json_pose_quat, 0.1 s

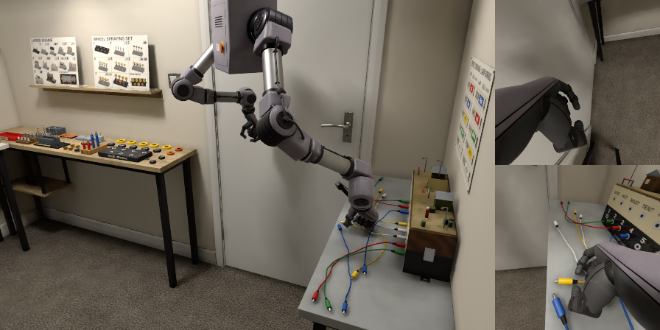R 259 -412 8, -21 35 -91, 95 30 -10, 10, tips 15 29 108, 22 64 109, 5 44 74, -11 40 66, -27 38 60. L 90 280 138, -48 3 -87, -87 1 49, 10, tips 15 -29 108, 22 -64 110, 5 -44 74, -11 -40 66, -27 -38 59. Base. Camera -382 -1342 646, 26 90 -35, 96 -29 -3
{"right": {"position": [0.259, -0.412, 0.008], "rotation": [0.191, -0.585, -0.784, -0.080], "gripper": 0.010, "thumb": [0.015, 0.029, 0.108], "index": [0.022, 0.064, 0.109], "middle": [0.005, 0.044, 0.074], "ring": [-0.011, 0.040, 0.066], "little": [-0.027, 0.038, 0.060]}, "left": {"position": [0.090, 0.280, 0.138], "rotation": [0.167, 0.677, -0.692, -0.188], "gripper": 0.010, "thumb": [0.015, -0.029, 0.108], "index": [0.022, -0.064, 0.110], "middle": [0.005, -0.044, 0.074], "ring": [-0.011, -0.040, 0.066], "little": [-0.027, -0.038, 0.059]}, "base": [0.000, 0.000, 0.000]}

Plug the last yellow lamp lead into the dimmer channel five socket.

{"right": {"position": [0.258, -0.408, -0.005], "rotation": [0.190, -0.585, -0.784, -0.080], "ring": [-0.012, 0.040, 0.066], "little": [-0.027, 0.038, 0.059]}, "left": {"gripper": 0.011, "thumb": [0.015, -0.029, 0.109], "index": [0.023, -0.064, 0.110], "ring": [-0.012, -0.041, 0.066]}}
